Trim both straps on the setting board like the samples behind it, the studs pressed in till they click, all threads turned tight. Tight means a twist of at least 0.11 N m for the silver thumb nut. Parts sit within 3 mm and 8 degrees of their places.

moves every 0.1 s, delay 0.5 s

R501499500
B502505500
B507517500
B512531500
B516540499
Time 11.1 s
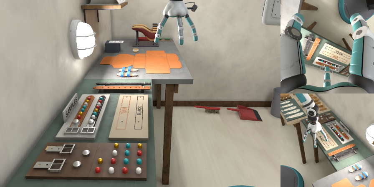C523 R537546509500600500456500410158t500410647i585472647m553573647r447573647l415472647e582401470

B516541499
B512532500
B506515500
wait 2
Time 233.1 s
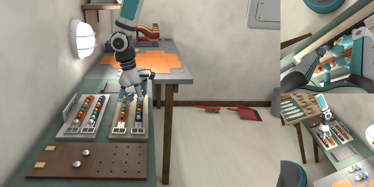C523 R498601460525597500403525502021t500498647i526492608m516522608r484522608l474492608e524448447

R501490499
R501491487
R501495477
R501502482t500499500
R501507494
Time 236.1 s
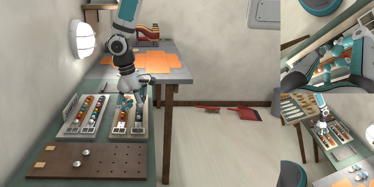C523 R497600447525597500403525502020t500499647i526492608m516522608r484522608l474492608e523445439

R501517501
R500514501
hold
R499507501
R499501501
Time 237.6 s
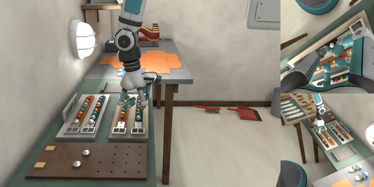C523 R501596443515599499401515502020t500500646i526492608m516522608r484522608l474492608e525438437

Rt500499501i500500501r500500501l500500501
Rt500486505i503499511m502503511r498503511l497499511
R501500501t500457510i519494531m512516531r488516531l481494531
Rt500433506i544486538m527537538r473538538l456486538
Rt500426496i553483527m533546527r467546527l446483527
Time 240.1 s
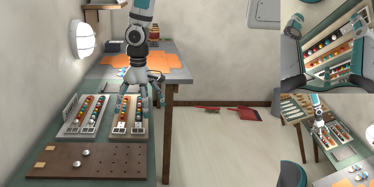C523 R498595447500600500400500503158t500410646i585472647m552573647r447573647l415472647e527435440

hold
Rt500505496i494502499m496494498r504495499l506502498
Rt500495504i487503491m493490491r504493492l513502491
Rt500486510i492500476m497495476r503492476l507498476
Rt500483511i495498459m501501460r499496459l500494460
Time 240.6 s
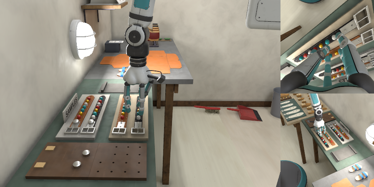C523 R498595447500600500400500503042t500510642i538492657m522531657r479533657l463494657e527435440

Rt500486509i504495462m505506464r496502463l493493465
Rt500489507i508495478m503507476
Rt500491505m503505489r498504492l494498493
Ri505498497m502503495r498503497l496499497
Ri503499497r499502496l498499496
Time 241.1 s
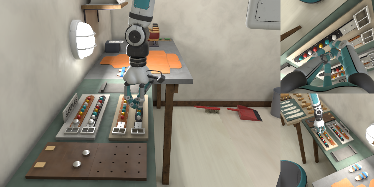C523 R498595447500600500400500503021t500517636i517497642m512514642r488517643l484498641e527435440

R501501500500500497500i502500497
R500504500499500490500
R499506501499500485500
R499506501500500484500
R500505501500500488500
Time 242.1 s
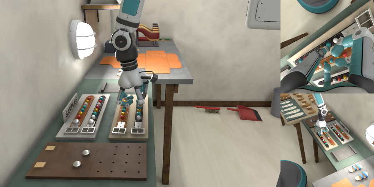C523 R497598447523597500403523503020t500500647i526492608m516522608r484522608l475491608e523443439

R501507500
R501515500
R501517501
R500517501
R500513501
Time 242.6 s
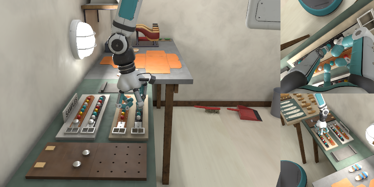C523 R498599447524597500403524503020t500500647i526492608m516522608r484522608l475491608e523445439

R499505500
R500498500
R501492500
R506487501500500504500
R515484501500500511500
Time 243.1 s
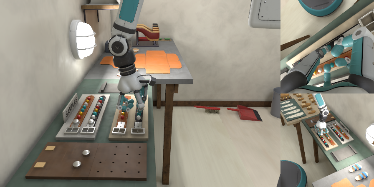C523 R498601447525597500403525503020t500500647i526492608m516522608r484522608l475491608e522447439

R522486500500500516500
R524492500500500517500
R518497501501500512500
R508499501501500506500
hold
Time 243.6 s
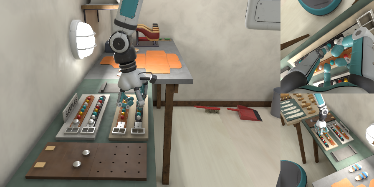C523 R499598447521598500402521503020t500500647i526492608m516522608r484522608l475491608e523443439

hold
hold
Rt500496502i501499504m500501504r499501504l499500504
Rt500474508i509497521m505508521r494508521l491497521
Rt500441509i532489537m520527537r480527537l468490537
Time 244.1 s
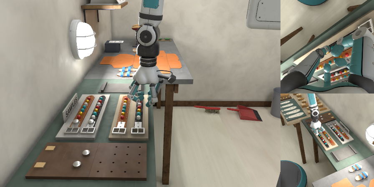C523 R506595447499600500400499503020t500500647i526492608m516522608r484522608l475491608e529433441

Rt500428502i548485534m530541534r471541534l452485534
Rt500439494i551484518m532543518r469543518l449484518
Rt500461490
Ri516494498m510514498r489514499l483494498
Rr496505499l494498499
hold
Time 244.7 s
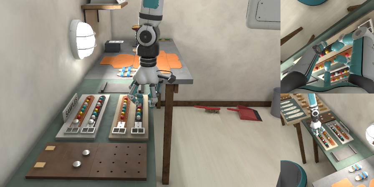C523 R506595447500600500400500503048t500476655i534489629m521529629r479529628l466489629e529433441

Ri501500500
R497499495500496500500t500508500i497501500m498497500r502497500l504501500
R488499484500489500500t500512500i493503500m496494500r504494500l508502500
R481499475500477500500t500511500i490503500m494492500r506492500l510503500
R477499472500463500500t500508500i490504500m494492500r506492500l510503500
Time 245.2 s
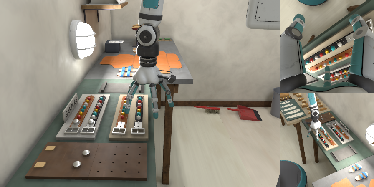C523 R506595447500600500400500503158t500411647i584472647m553572647r447573647l415472647e529433441

R477499471500454500500t500506500i490503500m494492500r506492500l510504500
R476499471500451500500t500505500i490503500m494491500r506491500l510504500
R477499471500450500500t500504500i489503500m493491500r507491500l510504500
R477499471499450500500t500505500i489504500m493491500r507491500l510503500
R477499471499450500500t500506500i489504500m493491500r507491500l511503500
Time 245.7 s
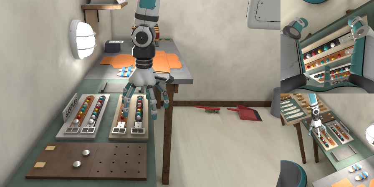C523 R501595441500600500401500485147t500421647i578475647m549567647r451567647l422474647e527434436

R477499472500450501500t500507500i489504500m493491500r507491500l511503500
R477499472500451501500t500508500i489503500m493491500r507491500l511503500
R476499471500451500500t500508500i489503500m493491500r507491500l511504500
R476499471500450500500t500509500i489504500m493490500r507490500l511504500
R477499471500450500500t500509500i489504500m493490500r507490500l511504500
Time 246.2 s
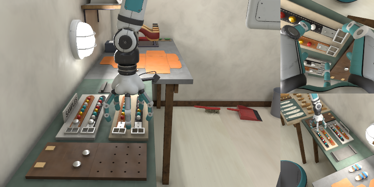C523 R488595425500600500451500413121t500429647i563479647m539554647r461554647l436480647e524437424

R477499471499450500500t500509500i488504500m493490500r507490500l511504500
R477499471499450500500t500509500i488504500m493490500r507490500l512504500
R477498472500457501500t500510500i488504500m493490500r507490500l512504500
R478499472500468501500t500511500i488504500m493490500r507490500l512504500
R483499478499481500500t500512499i489504499m493490499r507490499l512504499
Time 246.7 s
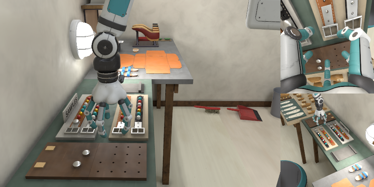C523 R475595409500600501541500409091t500441647i547484647m529541647r470541647l452484647e522442413

R492499490499492500500t500512499i494502499m496495499r504495499l506502499
Rt500511500i495501500m497495500r503495500l506502500
Rt500511500r502497500l503501500
R502498501500501501500t500504500i498500500m499499500r501499500l502500500
Rt500506498i490503496m494492496r506491496l510503496
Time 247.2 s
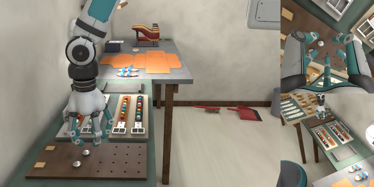C523 R462595393500600501594500467058t500455647i531490647m519527647r480527647l468490647e521449405

Rt500502500i500501500m499500500r500499500l501500500
R501505500t500501500i499501500m499499500r501499500l501500500
R501515500t500508496i491503495m494492495r506492495l509503495
R501520501t500501500i503499501m502502501r499502501l497499501
R501518501t500501500i500500499m500499500r501500500l500500499
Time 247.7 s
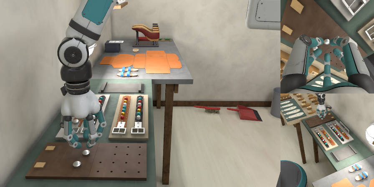C523 R460595391500600500596500474036t500472647i523492647m515520647r485520647l477493647e521451403

R501512501t500504498i495502497m497495497r503496497l505502497
R501509500t500500502i504499502m502503502r497504502l496499502
R501506500t500499502m503504502
Rm505507503
Rt500498501
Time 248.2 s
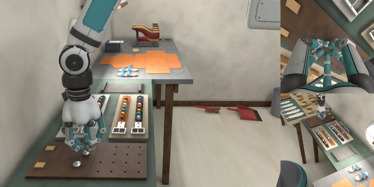C523 R460600391500600500596500473021t500478644i516495644m510513644r490513643l484495643e520456403

Rt500498501i503499501m502504501
Rt500497501m502503501r498503501l497499501
Rt500503501i498500501m499499501r501498501l502501501
Rt500504500i496501500m498497500r502497500l504501500
Rt500505500
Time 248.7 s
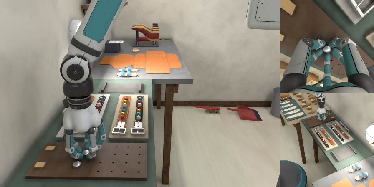C523 R460605391500600500596500473028t500478646i520494646m513517646r487518646l479493646e519460403

Rt500506500i495501500m497496500r503496500l505502500
Ri496501500m497497500r503496500l505501500
Rt500505500i496501500m497497500
Rt500500499i500500499m498498500r500500499l503501500
Rt500504497i495502497m497496497r503496497l505502497
Rt500505497i494502496m497495496r504495496l506502496
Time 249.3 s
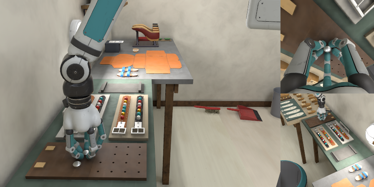C523 R460605390500600500596500473023t500481646i518494646m512517646r489516646l482494646e519460403

Ri494502497m497496497r504495497l505502497
hold
hold
Ri494501498
hold
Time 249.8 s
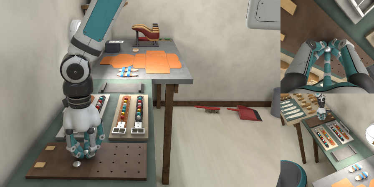C523 R460605390500600500596500473019t500484646i517495646m511515647r490515646l485495647e519460403

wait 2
R502499501
R502495501
R502491501
R502487501
R506486504
R510485509
R515488515
R520491521
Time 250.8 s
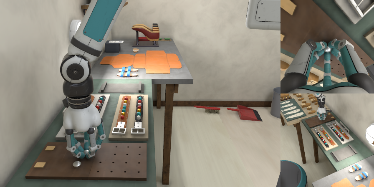C523 R460604391500600500596500473018t500485646i516495647m511515646r490514646l485495646e519459403

R527495527
R532498533
R535499536
R536499537
R537499537
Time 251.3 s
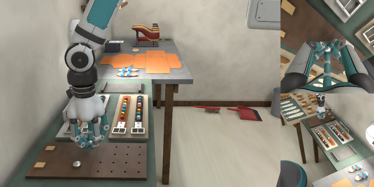C523 R463598394500600500596500473018t500485646i516495647m511515646r490514646l485495646e521451405

R537499537
R534500535
R531501531
R524503524
R515505515
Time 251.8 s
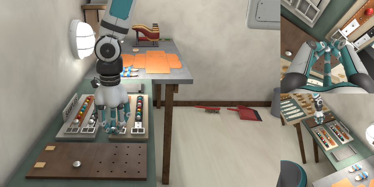C523 R479597412500600500596500473018t500485646i516495647m511515646r490514646l485495646e522441415

R508506507
R504506502
R501506501
R501505501
R501504500t500503498i494502496r504496498l505503497
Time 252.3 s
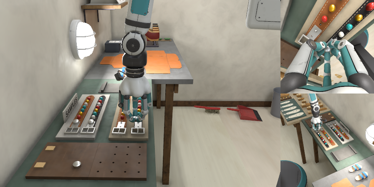C523 R496598429500600500596500473018t500485646i516495647m511515646r490514646l485495646e524437427

hold
hold
Ri494501498m497495498
Rt500502500
R501500501l504501499
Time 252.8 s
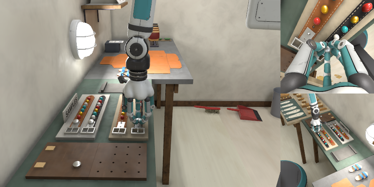C523 R498601431500600500596500473018t500485646i516495647m511515646r490514646l485495646e523440429

R500500501
R500500501
R500500500
hold
R501500499
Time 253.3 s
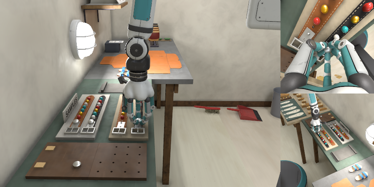C523 R498602431500600500596500473018t500485646i516495646m511515647r490515647l485497646e523440429

Ri494503497m496495497l505500498
hold
R502500500
hold
R502500501
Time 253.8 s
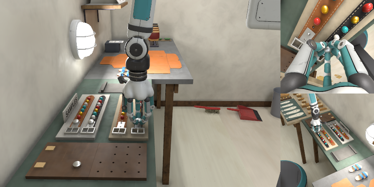C523 R498601431500600500596500473019t500485647i516495647m511515647r490515647l485496647e523440429

hold
hold
R501500501
hold
R500500501
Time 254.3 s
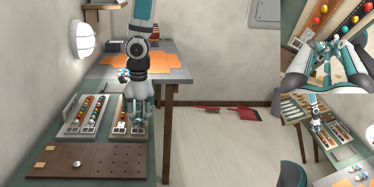C523 R498601431500600500596500473018t500485647i516495647m511515646r490515647l485496647e523440429

hold
hold
R500501500
R501502500
hold
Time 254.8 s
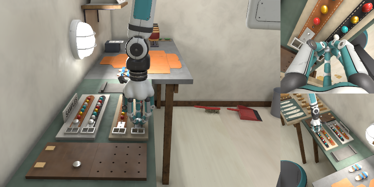C523 R498601431500600500596500473018t500485647i516495647m511515646r490515647l485496647e523440429

hold
hold
R502499500500508500500t500507496i489504494m493492494r508491494l510504494
R501500500500518500500t500512493i482506489m488486490r512485489l517506489
R501500500500532500500t500515490i478508485m486483486r514482486l521508485
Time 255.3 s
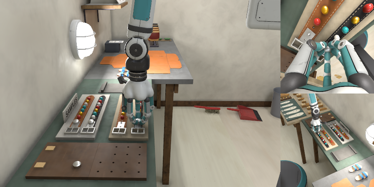C523 R498602431500600500596500473018t500484647i516495646m511514646r490515647l485495647e523441429

R501500500500545500500t500515491m486483487l521507486
R501500500500552500500l520506487
R501500500500553500500t500514492
R501500500500553500500
R501500500500553501500
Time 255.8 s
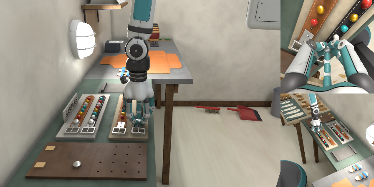C523 R498602431500600500590500456017t500485646i515495646m510514646r490514646l486496646e523441429

R501500500500553501500
R501500500500553500500
R501499500500553500500
R501499500500553500500
R501499500500553500500m486485488r514485488
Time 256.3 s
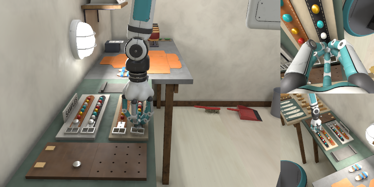C523 R498602431501600500525500403016t500485646i515495646m510513645r490513646l486496646e523441429

R501499501500553500500
R501499501500553500500
R501499501500553500500
R501499500500553500500
R502499500500553500500
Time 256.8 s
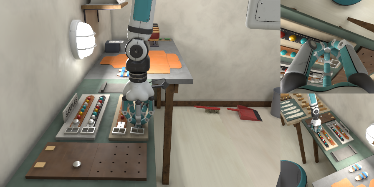C523 R498603431500600500433500425016t500485646i515495646m510513645r490513646l486495646e523441429

R502499500500553500500
R502499501500553500500r515484487l520506487
R502499501500553500500
R502500501500553500500
R502500501500553500500
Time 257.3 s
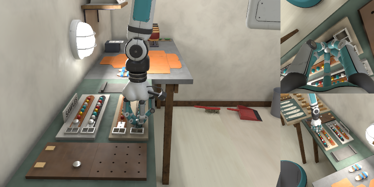C523 R497602431500600500401500514016t500485646i515495646m510513645r490513646l486496646e523441429

R502499501500553500500
R502499501500553500500
R502499501499553500500
R503499501499553500500
R502499501500553500500
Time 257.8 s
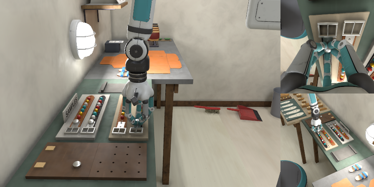C523 R497602431500600500457500590016t500485646i515496646m510513645r490513646l486496646e523441428

R502499501500553500500
R502499501500553500500
R502498501500553500500
R502498501500540500500
R502499501500518501500
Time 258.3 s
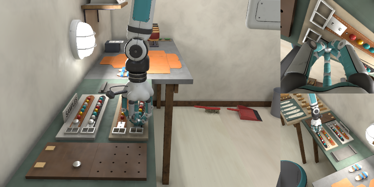C523 R497603431500600500552500586016t500485646i515495646m510513645r490513646l486495646e523441429

R502499501500504501500
hold
R501500501i478507485m488485489r515485487
hold
Rt500508496i487504493m494492495r509492494l512504493
